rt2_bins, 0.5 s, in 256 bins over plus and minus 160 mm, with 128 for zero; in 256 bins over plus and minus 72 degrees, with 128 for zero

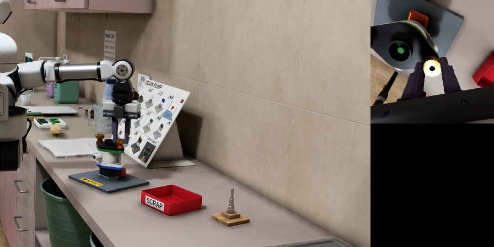R 649 162 1065, 0 1 -100, 78 -62 0, 26. Base. Camera -60 -1390 1434, 51 84 -18, 86 -51 6

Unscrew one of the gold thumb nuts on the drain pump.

0 128 128 129 127 129 234 255 128 128 128
